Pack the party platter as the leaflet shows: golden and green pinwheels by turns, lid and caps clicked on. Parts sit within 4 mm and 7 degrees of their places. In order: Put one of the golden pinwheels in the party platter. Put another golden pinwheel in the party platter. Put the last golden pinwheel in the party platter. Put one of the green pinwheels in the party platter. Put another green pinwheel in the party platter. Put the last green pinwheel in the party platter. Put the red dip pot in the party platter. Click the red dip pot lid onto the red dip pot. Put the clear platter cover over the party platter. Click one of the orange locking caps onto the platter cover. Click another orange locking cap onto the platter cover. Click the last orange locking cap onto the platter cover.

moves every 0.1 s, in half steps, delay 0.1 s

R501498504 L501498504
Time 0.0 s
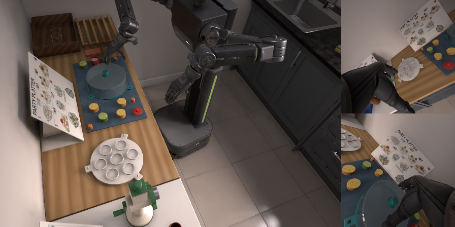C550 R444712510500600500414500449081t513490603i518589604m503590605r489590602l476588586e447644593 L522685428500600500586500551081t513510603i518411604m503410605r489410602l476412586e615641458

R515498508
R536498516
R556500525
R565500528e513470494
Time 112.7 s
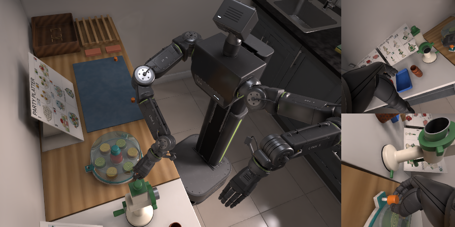C550 R485749369451585519464500407015t513525604i520553605m505551605r491536547l482535543e485681447 L566685328500600500578500562081t513510603i518411604m503410605r489410602l476412586e655641371

hold
R501504504
R501510504e503518501
R503516503e504526501
R501518502e505532503
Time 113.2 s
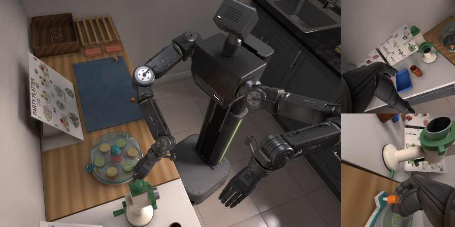C550 R485750369451585519464500407015t513525604i520553605m505551605r491536547l482535543e485682447 L566685328500600500578500562081t513510603i518411604m503410605r489410602l476412586e654641371

R501518502e505530503
R499514503e505528503
R501510504t500511497m500497499
hold
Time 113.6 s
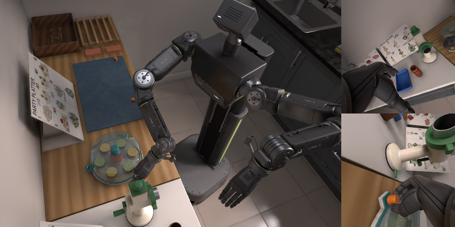C550 R485753369451585519464500407015t513525604i520553605m505551605r491536547l482535543e486687448 L566685328500600500578500562081t513510603i518411604m503410605r489410602l476412586e654641371

hold
hold
R501504502t502513496i499492497m500495498
R499508503t503517494i499490496m500493497e503518503
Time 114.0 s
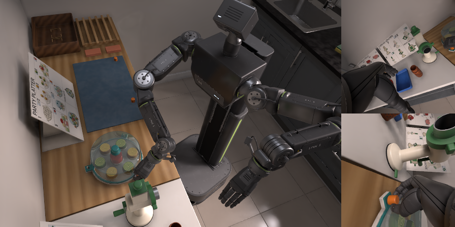C550 R485754369451585519464500407015t512525604i520553605m505552605r491536547l482535543e486688448 L566685328500600500578500562081t513510603i518411604m503410605r489410602l476412586e655641371

R501512504t503518494m500492497e505526503
R499514504e504526505
Ri498490497e504516501
Rt504517494
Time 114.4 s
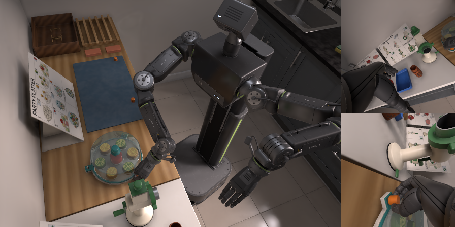C550 R485755369451585519464500407014t511526604i520552604m505551605r491536547l482535543e486691449 L566685329500600500578500562081t513510603i518411604m503410605r489410602l476412586e654641371

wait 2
R501502504
R501496504
R501494504
R501492502
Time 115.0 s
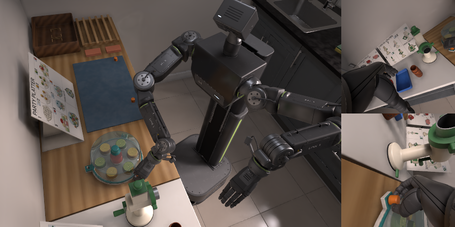C550 R485755369451585519464500407014t511525604i520553605m505551605r491536547l482535543e486692449 L566685328500600500578500562081t513510603i518411604m503410605r489410602l476412586e654641370

hold
hold
Rt504518494
hold
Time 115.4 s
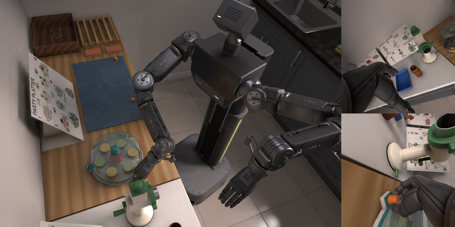C550 R485754369451585519464500407014t512525604i520553605m505551605r491536547l482535543e486691449 L566685328500600500578500562081t513510603i518411604m503410605r489410602l476412586e655641371

hold
R503498503t502509498i499495499m500497499
Rt499500500i500501500m500501500
Rt500499500
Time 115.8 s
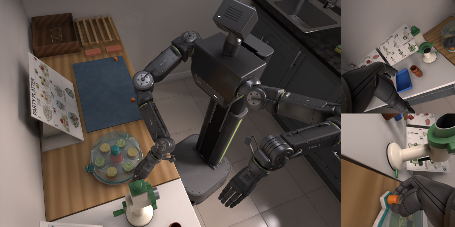C550 R485754369451585519464500407016t513524604i520553605m505551605r491536547l482535543e486691449 L566685328500600500578500562081t513510603i518411604m503410605r489410602l476412586e655641371

Rt500499500i500502500m500501500
Rt500499500i500502500m500502500
Rt500498500i500503500m500502500
Rt500497500m500503500
hold
R499500503t501499500i500501500m500503500r500500501l500499501
R499496503r500498505l500498505
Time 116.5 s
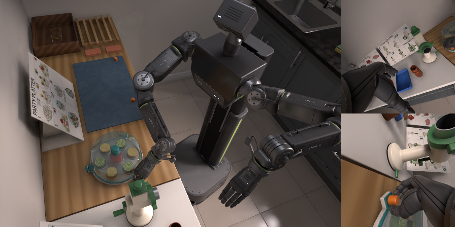C550 R485754369451585519464500407025t512520604i520557605m505556606r491536547l482535543e486691449 L566685328500600500578500562081t513510603i518411604m503410605r489410602l476412586e655641371

R499478503r501497505l500499504
R501454502r500499505
R501426504r500500504l501499502e487448498
R498408507t500498500i500503500m500503500l501499503e484418496
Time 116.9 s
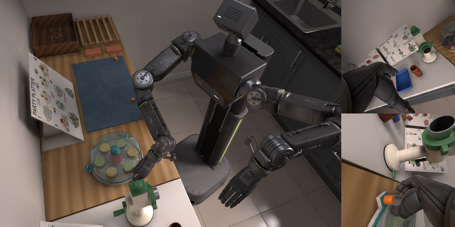C550 R485750369451585519464500407026t513520604i520558605m505558606r492534552l481534547e485690449 L566685328500600500578500562081t513510603i518411604m503410605r489410602l476412586e655641371

R482398524499504498500t500497500i500504500e475386506
R466400546498510494500r500500501e466376527
R444418576497516490500e458380553 Le499504496
R429438597495520489500e451400578
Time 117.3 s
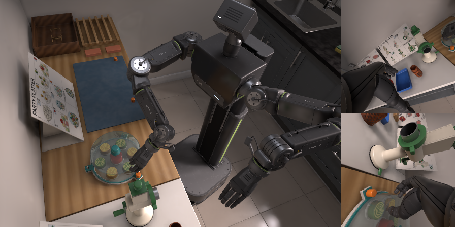C550 R482733374453586519462500408031t513517604i520562605m505561606r492534555l482532549e481673451 L566685328500600500578500562081t513510603i518411604m503410605r489410602l476412586e654641371

R422460612495522489500e452418590
R421470617494524487500e453442600
R422482620496524487500e454464608
R425494622494524487500e456486616
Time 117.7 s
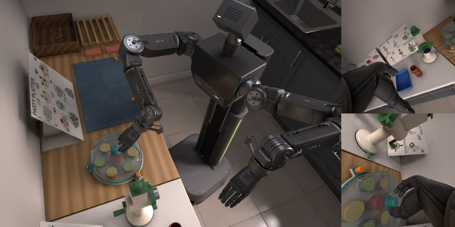C550 R469726392461590521451499413032t513517604i520562605m505561606r492534555l482532550e472657466 L566685329500600500578500562081t513510603i518411604m503410605r489410602l476412586e655641370

R426504625494524487500e462498621
R428510627494524487500e468506627
R431512628493522490500e477512629
R435516629493522490500e484526632
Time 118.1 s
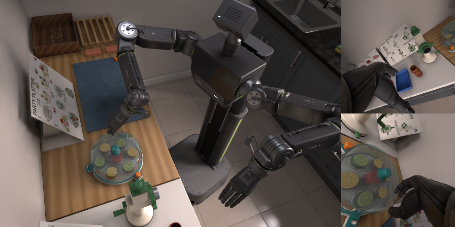C550 R456727413471593522439500421032t513517604i520562605m505561606r492534555l482532550e465656487 L566685328500600500578500562081t513510603i518411604m503410605r489410602l476412586e655641370

R440516630493522490500e495526633
R442518631493524490500e505528632
R444516630491524490500e517522629
R446516632491524490500
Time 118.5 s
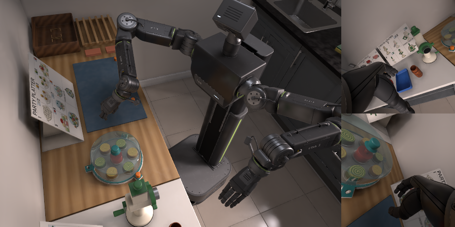C550 R445730434479596520429500429032t513517604i520562605m505561606r492534555l482532550e463660510 L566685329500600500578500562081t513510603i518411604m503410605r489410602l476412586e655641370

R453516634491522490500
R456516635489522493500
R460516636489522493500
R463516637489522493500
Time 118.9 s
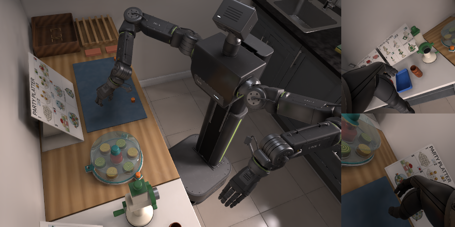C550 R437733457487598516420500439032t513517604i520562605m505561606r492534555l482532550e468665533 L566685329500600500578500562081t513510603i518411604m503410605r489410602l476412586e655641370

R467516638489522493500
R472516639489522493500
R476516639490524495500
R478518641490524495500
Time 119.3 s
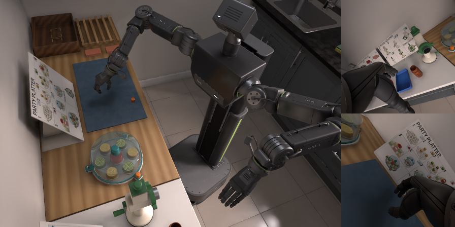C550 R430736481494599511413500450032t513517604i520562605m505561606r492534555l482532550e481672553 L566685329500600500578500562081t513510603i518411604m503410605r489410602l476412586e655641370

R482518639488522495500
R487516640488522495500
R491516641488522495500
R496516642488522495500
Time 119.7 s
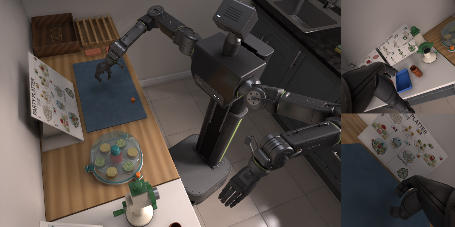C550 R427739505498600504407500463032t513517604i520562605m505561606r492534555l482532550e496678566 L566685329500600500578500562081t513510603i518411604m503410605r489410602l476412586e654642370

R500516642488522495500e580518536
R502516642489524497500e576520529
R506516641487524498500
R510518641487522498500
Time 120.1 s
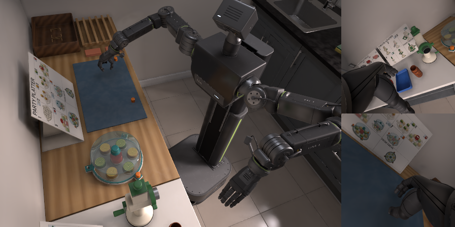C550 R426742529501600496403500476032t513517604i520562605m505561606r492534555l482532550e510681573 L566685329500600500578500562081t513510603i518411604m503410605r489410602l476412586e654641370

R514516640487522498500
R516516640489522499500e552514511
R517514629489522499500e544518507
R519514616489520499500e535522504
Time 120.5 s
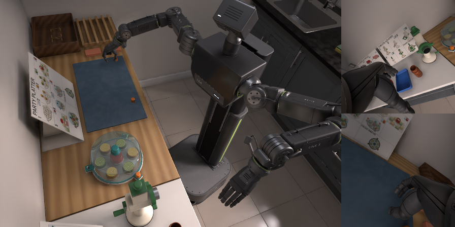C550 R428745553501599488401500489032t513517604i520562605m505561606r492534555l482532550e520682576 L566685329500600500578500562081t513510603i518411604m503410605r489410602l476412586e654641370

R516512593492516500500
R514512573494512500500
R510508545
hold
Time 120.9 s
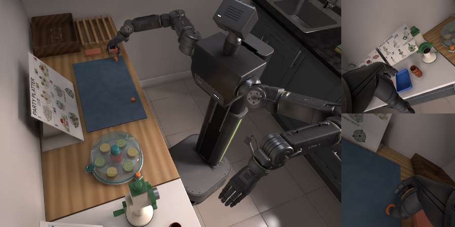C550 R430747569500598483400500498032t513517604i520562605m505561606r492534555l482532550e525686577 L566685329500600500578500562081t513510603i518411604m503410605r489410602l476412586e654641370

hold
hold
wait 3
R501498497
R501498496
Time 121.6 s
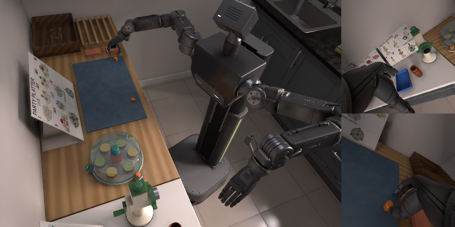C550 R431747570500598483400500498032t513517604i520562605m505561606r492534555l482532550e526686577 L566685329500600500578500562081t513510603i518411604m503410605r489410602l476412586e654641370

hold
hold
hold
R502514499
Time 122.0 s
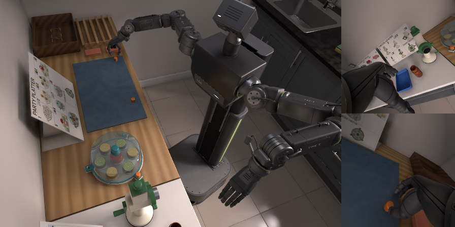C550 R431747570500598483400500498032t513517604i520562605m505561606r492534555l482532550e526686577 L566685329500600500578500562081t513510603i518411604m503410605r489410602l476412586e654641370

R504528501
R504538501
R503538501t500503500i500497500m500496499
R502532499t500505500i500495500m500494499
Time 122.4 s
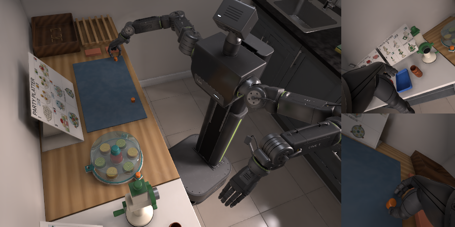C550 R431752570500598483400500498032t513517604i520562605m505561606r492534555l482532550e525687576 L566685329500600500578500562081t513510603i518411604m503410605r489410602l476412586e654641370

R502524499t500505500i500495500
R502514499t500504500i500495500m500496500
Rt500504500i500495500m500496500
Rt500504500i500495500m500496500
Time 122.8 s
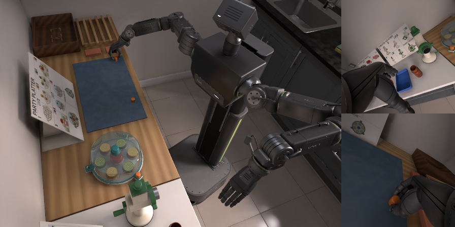C550 R431756570500598483400500498020t513523604i520555605m505555605r492534555l482532550e524689576 L566685329500600500578500562081t513510603i518411604m503410605r489410602l476412586e654641370

Rt500499500i500495500m500498500
Rt500503499i499499499
Rt501508498i499498499m500498499r500500499l500501499
Rt501514496i499496498m500496498r500500497l501500498
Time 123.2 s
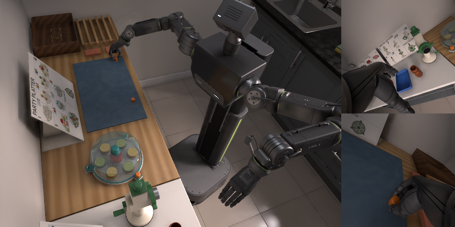C550 R431756570500598483400500498018t513523604i520553605m505553605r492534555l482532550e524689576 L566685329500600500578500562081t513510603i518411604m503410605r489410602l476412586e654641370

R500496500t501512497l501500498
R499480496i499494498m500495498l501500498
R496462489m500494498r500500498l500500498
R485454465500502500500r500500498l500500498
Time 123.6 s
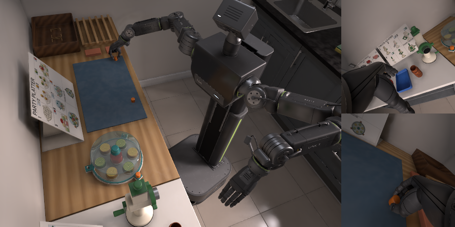C550 R431755569500598483400500498016t513525604i520553605m505553605r492534552l483533547e524689576 L566685329500600500578500562081t513510603i518411604m503410605r489410602l476412586e654641370

R475458439r500500498l500500498e479478500
R465470406500502500500e465480496
R461480387500502500500r500500498l500501498e451482492
R465488373500504500500e444486488
